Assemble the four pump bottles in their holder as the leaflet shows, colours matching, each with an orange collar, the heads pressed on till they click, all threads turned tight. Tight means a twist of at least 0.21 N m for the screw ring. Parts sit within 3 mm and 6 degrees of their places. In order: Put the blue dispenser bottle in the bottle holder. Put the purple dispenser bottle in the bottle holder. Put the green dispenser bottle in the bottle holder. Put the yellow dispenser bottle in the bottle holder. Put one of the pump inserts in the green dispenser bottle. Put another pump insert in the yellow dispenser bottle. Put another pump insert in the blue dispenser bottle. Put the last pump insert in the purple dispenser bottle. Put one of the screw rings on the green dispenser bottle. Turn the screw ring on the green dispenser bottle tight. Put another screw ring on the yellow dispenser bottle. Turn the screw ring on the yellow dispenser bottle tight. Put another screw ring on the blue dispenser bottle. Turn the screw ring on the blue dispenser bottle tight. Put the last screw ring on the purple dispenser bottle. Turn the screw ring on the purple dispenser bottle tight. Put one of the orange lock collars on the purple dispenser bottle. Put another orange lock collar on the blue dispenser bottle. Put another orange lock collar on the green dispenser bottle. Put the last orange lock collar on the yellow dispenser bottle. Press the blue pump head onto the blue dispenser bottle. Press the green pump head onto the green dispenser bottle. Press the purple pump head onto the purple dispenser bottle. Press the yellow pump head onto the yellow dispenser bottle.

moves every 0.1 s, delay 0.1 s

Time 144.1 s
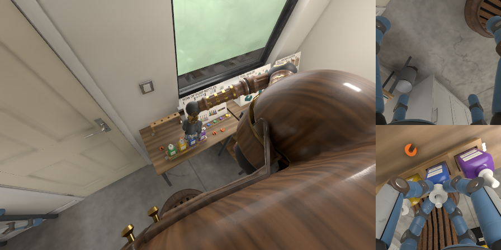C555 R508696361500600499570499428028t500476679i525500679m500523679r477501678e603583367 L347637226500600500582500557195t500610679i610500679m500390679r390500679e370608134 E465555

R501500499501552500500r510498495
R501500499500552500500i489500495
R500500499500552500500m501488495
R500500499500552499500
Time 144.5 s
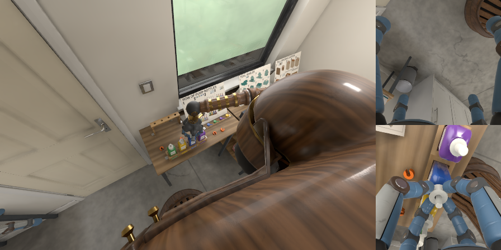C555 R509696361500600499497499400027t500476679i524500678m500523679r477500678e609599358 L347636226500600500582500557195t500610679i610500679m500390679r390500679e370608134 E465555

R501501499500552499500
R501501499500552500500
R500500500501552500500e499540472
R501500499500551499500
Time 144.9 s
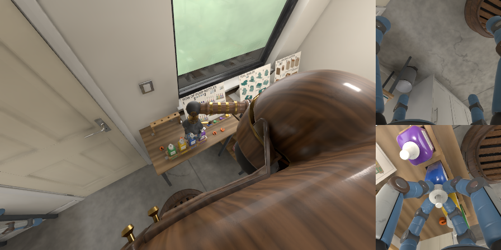C555 R508696361500600499434499425027t500476679i524500679m500522679r477500678e612615348 L347637226500600500582500557195t500610679i610500679m500390679r390500679e370608134 E465555

R501500499500551499500
R500500499500552499500
R500500500501552500500
R501500499501552500500
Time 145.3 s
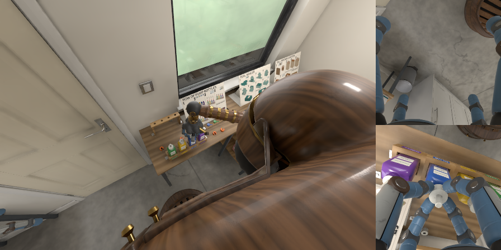C555 R508697361499600499400499504027t500476679i524500679m500522679r477500678e609633335 L347637226500600500582500557195t500610679i610500679m500390679r390500679e370609134 E465555

R501500499500552499500e480540466
R501500499500552499500
R501500499500552499500
R500500499500552500500
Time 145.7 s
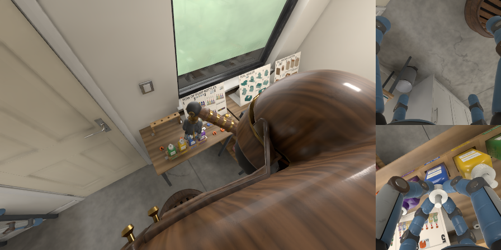C555 R508697362499600500426500567027t500476679i524500679m500522679r477500678e601649319 L347637226500600500582500557195t500610679i610500679m500390679r390500679e370609134 E465555

R500500499500551500500
R501500499500549499500e474522477
R501500499500548499500e487510492
R501500500500547499500i488500494m500489494r509497495e497502501
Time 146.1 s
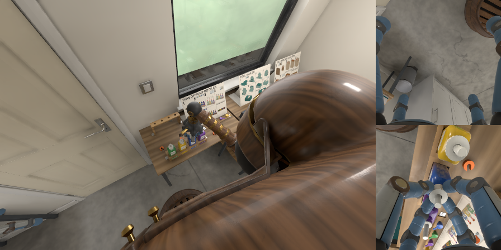C555 R508697362499600500504500600027t500476679i524500679m500522679r478500678e589662306 L347637226500600500582500557195t500610679i610500679m500390679r390500679e370609134 E465555

R501500500500547500500e499499503
R501500500500547500500e500499502
R501500499500547500500e500499502
R501500499500535500500e500499501
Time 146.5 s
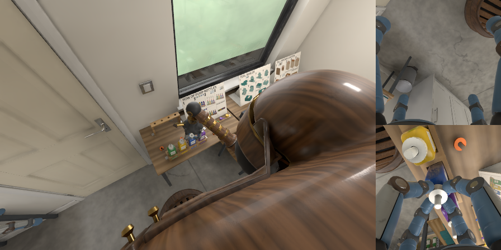C555 R508697362500600500562500578026t500476679i524500678m500522679r477500678e589662306 L347637226500600500582500557195t500610679i610500679m500390679r390500679e370608134 E465555

R501500500500515500500
hold
hold
Rt500508496i489499495m500490496r509498496
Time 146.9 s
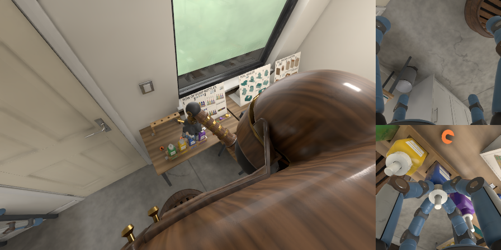C555 R508697362501600500588499547026t500476679i524500678m500522678r477500678e588662306 L347637226500600500582500557195t500610679i610500679m500390679r390500679e370609134 E465555

R502500499t500504498i495500497m500495498r504499498e505497504
R502500499500499501500t500499500i500501500m501500500r499500500e510493509
R502500499500493500500i501500500m500501500e516486516
R502500500500487500500t500499500i502500500m500502500r499500500e522478525
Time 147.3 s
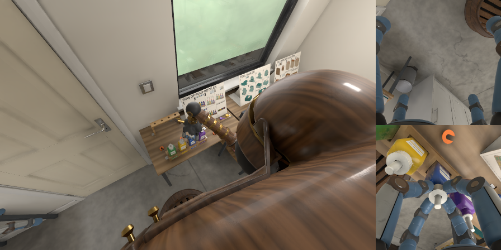C555 R509697362500600501587499549029t500474679i525500679m500523679r476500678e591661308 L347637226500600500582500557195t500610679i610500679m500390679r390500679e370608134 E465555

R502500500500480501500t500498500i502500500m500502500r498500500e526472530
R502500500499475501500t500498500i502500500m500502500r498500500
R502499500499472501500
R501499500500469501500e515476522
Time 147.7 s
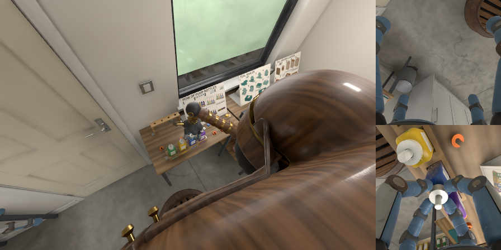C555 R509697361501600500567499574033t500472679i527500679m500525679r474500678e600650319 L347637226500600500582500557195t500610679i610500679m500390679r390500679e370608134 E465555

R501499499500459501500
R501499499500451500500m500501500
R501500500500447500500
R501500500499447501500
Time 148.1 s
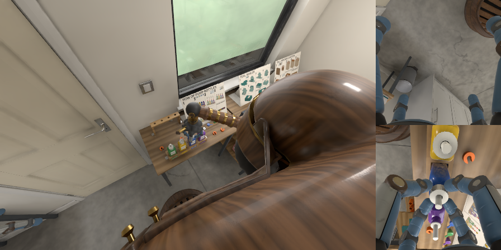C555 R509697361501600501518499598034t500472679i528500679m500526679r473500678e607638331 L347637226500600500582500557195t500610679i610500679m500390679r390500679e370608134 E465555

R502499500499447501500m500501500e510458531
R502499500499449501500
R501499499499453500500e502473520
R501499500500457501500r499500500
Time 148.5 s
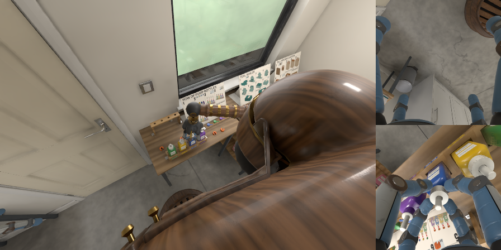C555 R509697361500600500435500576036t500472679i528500679m500527679r473500678e611620344 L347637226500600500582500557195t500610679i610500679m500390679r390500679e370608134 E465555

R501499500500456501500m500501500
R501499499500451500500
R501500499500448500500i501500500r499500500
R501500500499447500500
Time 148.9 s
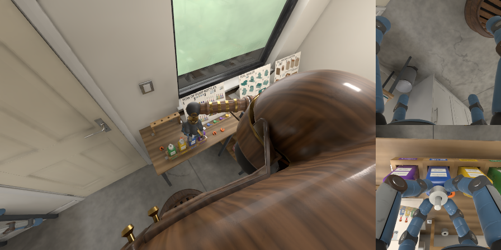C555 R508697361500600500401500514036t500472679i528500679m500528679r473500678e611608353 L347637226500600500582500557195t500610679i610500679m500390679r390500679e370609134 E465555

R501499500499447500500
R501499500500447501500
R501499499500447501500
R501499499500447500500
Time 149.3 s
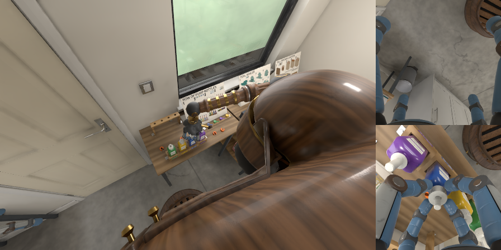C555 R509697361500600500416500446037t500472679i528500679m500528679r472500678e607591363 L347637226500600500582500557195t500610679i610500679m500390679r390500679e370609134 E465555

R501499499500447500500
R501499499499447500500
R501499500500447500500e477464517
R501499500500447500500
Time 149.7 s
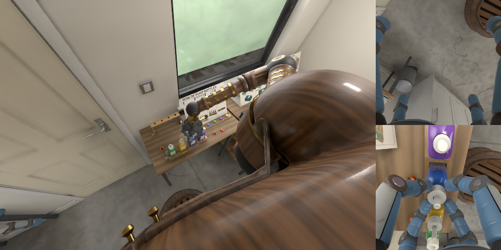C555 R509697361500600500481500402037t500472679i529500679m500528679r472500678e599576371 L347637226500600500582500557195t500610679i610500679m500390679r390500679e370609134 E465555

R501499499500447500500
R501499499500448500500t500499500
R501499499499448500500
R501499500499447500500
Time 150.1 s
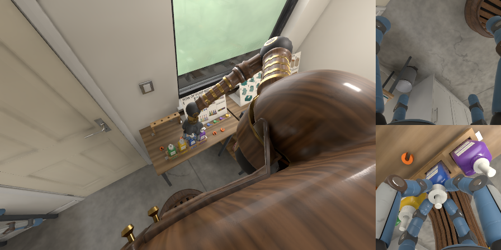C555 R509697361501600500566500425037t500472679i529500679m500528679r472500678e588562377 L347637226500600500582500557195t500610679i610500679m500390679r390500679e370609134 E465555

R501499500500447500500
R501499500500447500500
R501499500500461500500
R501499500500483501500
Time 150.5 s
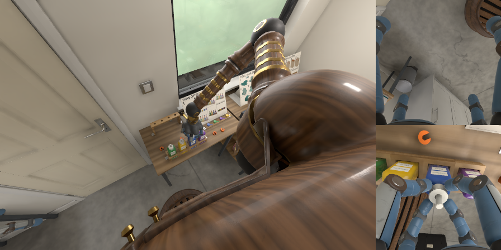C555 R509697361501600501600499494037t500471679i529500679m500528679r472500678e575549381 L347637226500600500582500557195t500610679i610500679m500390679r390500679e370609134 E465555

hold
hold
Rt500501500m500499500
Rt500506500i495500500m500494500r504500501
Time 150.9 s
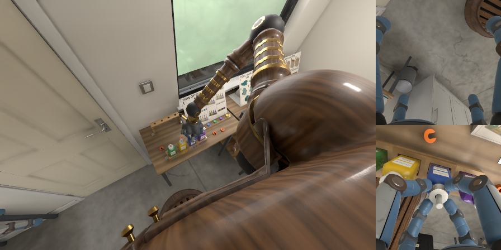C555 R509697361500600501600500501037t500471679i529500679m500528679r472500678e573547381 L347637226500600500582500557195t500610679i610500679m500390679r390500679e370609134 E465555

R501500499500502500500
R501500499500507500500t500506500i495500500m500494500r505500500
R501500499500515500500t500501499i500500499m501499499r506500499
R501500499500531500500r506500500
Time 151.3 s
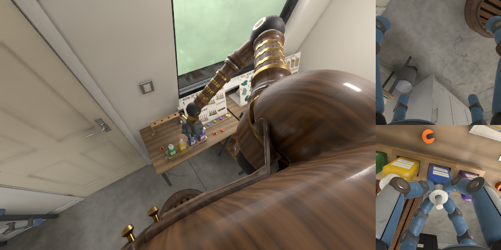C555 R509697361500600501600500493029t500476680i525500679m500525680r476500679e574548381 L347637226500600500582500557195t500610679i610500679m500390679r390500679e370609134 E465555

R501500499500545500500t500505498i494500498m500493497r504500498
R502500500500552500500t500509497i488501496m498488495r507500496
R502500500500553500500t500511495i484501493m498485493r510499493
R501500500500553500500t500510495i486501493m499485493r511499494
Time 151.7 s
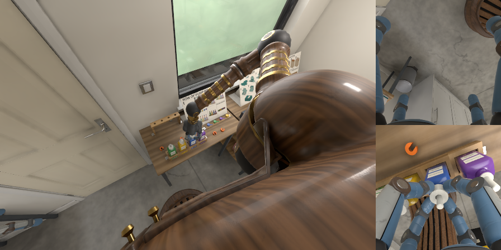C555 R509697361501600500573499432027t500477679i525500679m500524679r477500679e584557378 L347637226500600500582500557195t500610679i610500679m500390679r390500679e370609134 E465555

R500500499500553500500
R500500499500553500500
R501500499501553500500m501486493
R501500499501553500500
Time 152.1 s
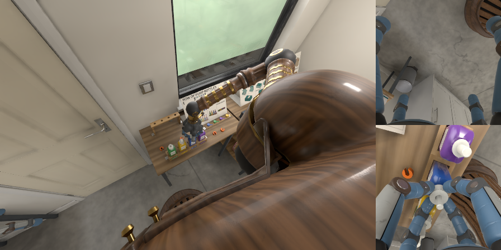C555 R509697361500600499501499400027t500477679i524501679m499524679r477500679e596571373 L347637226500600500582500557195t500610679i610500679m500390679r390500679e370609134 E465555

R501500499500553500500e517533485
R501500500500554500500
R501500500500554500500
R500501499500553500500
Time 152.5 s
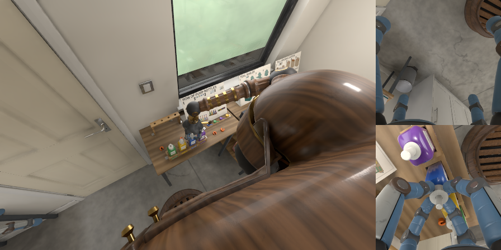C555 R509697361500600499435499424027t500477679i524501679m499524679r477500679e605585366 L347637226500600500582500557195t500610679i610500679m500390679r390500679e370608134 E465555

R500501499500553499500
R501500499500553499500
R501500499501553500500
R501500499501553500500
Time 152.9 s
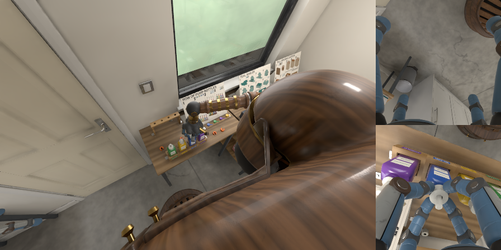C555 R509697361500600499400500494027t500477679i524501679m499524679r477500679e610602356 L347637226500600500582500557195t500610679i610500679m500390679r390500679e370608134 E465555

R501500499500553500500e501537476
R501500499500553500500
R500500499500553500500
R500500499500553499500
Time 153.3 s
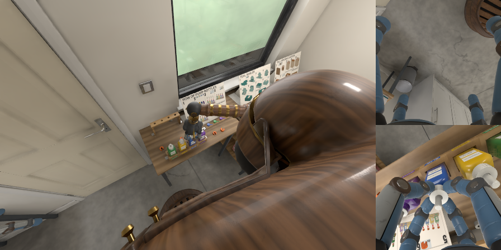C555 R509697361499600500434499575026t500477679i524501679m499524679r477500679e612619345 L347637226500600500582500557195t500610679i610500679m500390679r390500679e370608134 E465555

R501500500500553499500
R501500499500553500500
R501500499501553500500
R500500499501553499500e480537469
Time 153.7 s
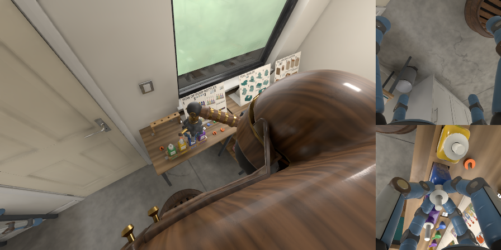C555 R509697361499600500499500600026t500477679i524501679m499524679r477500679e608637330 L347637226500600500582500557195t500610679i610500679m500390679r390500679e370608134 E465555

R500500499500553499500i487499494r512500494
R501501499500553499500
R501500499500549499500
R500500499500531500500e482518482
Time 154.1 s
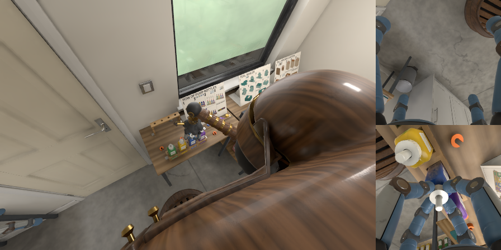C555 R509697361500600500578500562027t500477679i524500679m500524679r477500679e598654315 L347637226500600500582500557195t500610679i610500679m500390679r390500679e370608134 E465555

hold
R502500500501501499500
hold
hold
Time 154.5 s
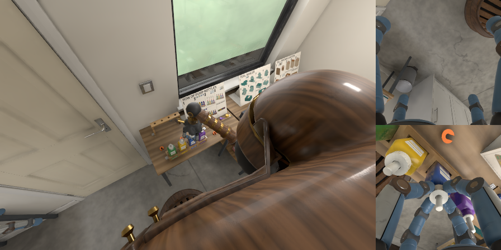C555 R509698362500600501588499547026t500477679i524500679m500524679r477500679e594658310 L347637226500600500582500557195t500610679i610500679m500390679r390500679e370608134 E465555

Rt500507497i490500496m501489496r509500496e502497504
R501500499500498500500t500502499i497500499m500496499r503500499e507493509
R501500500500493500500t500499500i501500500m500501500r499500500e514484518
R501500500500487501500t500499500r499500500e520475526
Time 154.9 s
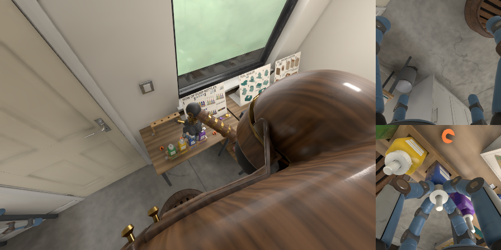C555 R509697362501600501587499549028t500476679i525500679m499524680r477500679e596656312 L347637226500600500582500557195t500610679i610500679m500390679r390500679e370608134 E465555

R501500500499480501500t500498499i502500499m500502499r498500499e522470530
R501500499499475501500i502500499m500502499r498500499
R501499500500474501500t500496500i504500500m500504500r496500500
R501499499500470501500i502500500e512476522
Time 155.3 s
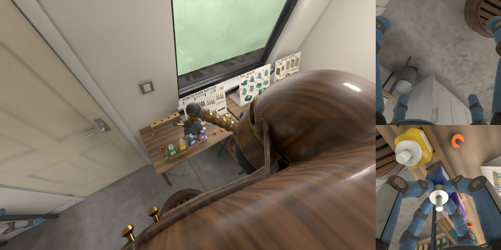C555 R508698361501600501571499570032t500474679i527500679m499526679r475500678e604645323 L347637226500600500582500557195t500610679i610500679m500390679r390500679e370608134 E465555

R501499499500461500500t500498500
R502500500499454500500m501500500
R502500500499451500500
R501499500499452501500
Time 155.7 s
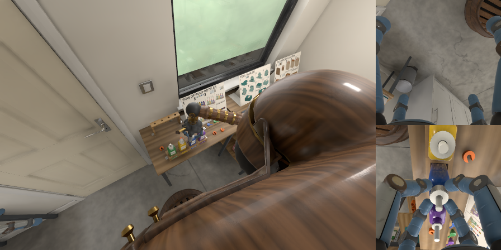C555 R509697362501600501522499598038t500471679i529500679m500529680r472500679e609633335 L347637226500600500582500557195t500610679i610500679m500390679r390500679e370608134 E465555

R501499500499455501500e505464526
R501499499500458501500m500500499e503471520
R501499499500456501500e501476517
R501500499500453500500
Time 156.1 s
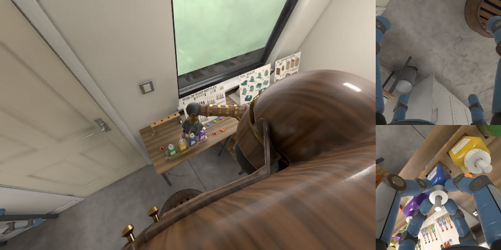C555 R508698361500600500447499585037t500471679i529500679m500529679r472500679e611618346 L347637226500600500582500557195t500610679i610500679m500390679r390500679e370608134 E465555

R501499500500451500500
R501499500499451500500
R501499500499451500500
R501499500500453501500
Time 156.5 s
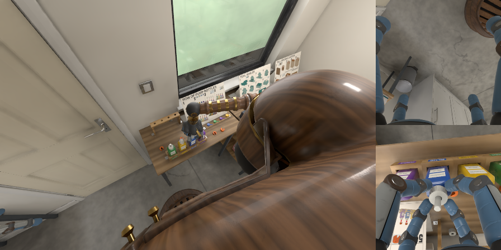C555 R509697361500600500403500526038t500471679i529501679m500529679r472500679e610604355 L347636226500600500582500557195t500610679i610500679m500390679r390500679e370608134 E465555

R501499499500470501500
R501499499499489500500
hold
hold
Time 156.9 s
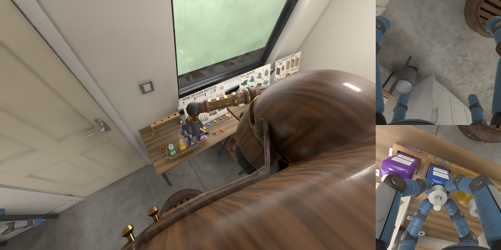C555 R509697361500600499401500489038t500471679i529500679m500529679r472500679e608595361 L347636226500600500582500557195t500610679i610500679m500390679r390500679e370608134 E465555

R501500499t500502500i498500500m500498500r503500500
R501500499501502500500t500505500i496500500m500496500r505500500
R501500499501507500500t500505500i496500500m500496500r505500500
R501500499500515500500t500505500i495499500m500495500r506500500
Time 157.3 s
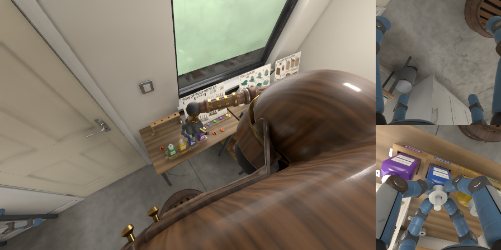C555 R509697361500600500400500492032t500475679i526501679m500526679r475500679e608595361 L347636226500600500582500557195t500610679i610500679m500390679r390500679e370608134 E465555

R501500500500531500500t500501500i495499500m500495500r501500500e504519489
R501500500500546500500t500503498i497500498m499497498r505500497
R501501499500552500500t500508495i490501494m499490494r512499493
R501501499500553500500t500513493i484501490m499484491r519499490
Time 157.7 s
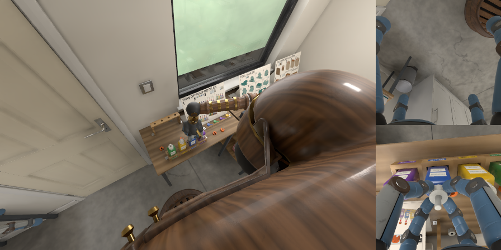C555 R509698361500600500410500543028t500476679i524500679m501524679r476500679e610604355 L347637226500600500582500557195t500610679i610500679m500390679r390500679e370608134 E465555

R501500500501553500500t500513493i482501490m499482490r519499489
R501500499501553500500r519499490
R500500499500553500500t500512494i483500491e495539472
R500500499500551500500
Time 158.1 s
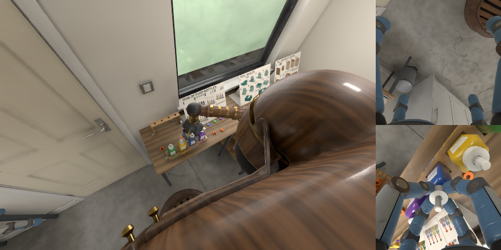C555 R509698361499600500460500592026t500478678i523500678m500524678r477500678e611622342 L347637226500600500582500557195t500610679i610500679m500390679r390500679e370608134 E465555

R501500499500539500500
R501500499501526499500e496509494
R501500500501521499500t500510495i485501493m499486493r516499492e499496506
R501500500500520500500t500508496i488501494m498489495r513498494
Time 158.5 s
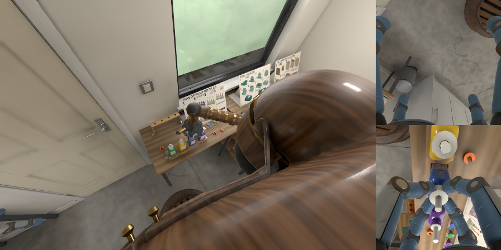C555 R509698362500600501522499597026t500477678i524499678m501524678r478501678e609633334 L347637226500600500582500557195t500610679i610500679m500390679r390500679e370609134 E465555

R501500499500520500500t500510495i486502493m497487493r515497493e498506496
R501500499500520500500t500511494i484503491m496484492r516497491e499498503
R501500499500521500500t500512494i481504490m495482491r518496490e499499502
R501500500500520500500r517495491e499501500
